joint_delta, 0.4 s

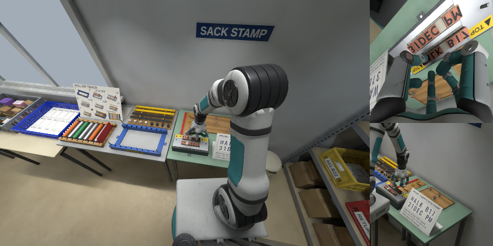R joints -10 23 122 1 35 21, 487 80 122, -1 1 -100, 98 -20 -1, 28, tips 0 -26 147, 26 -9 109, 11 16 146, -12 16 147, -26 -8 108. Torso joints 731. Base. Camera 18 184 851, 62 -2 -78, -4 -100 0

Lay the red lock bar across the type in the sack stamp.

R488495499484498525501t500500500i500500500m501501500r500500500l500500500 B500500500
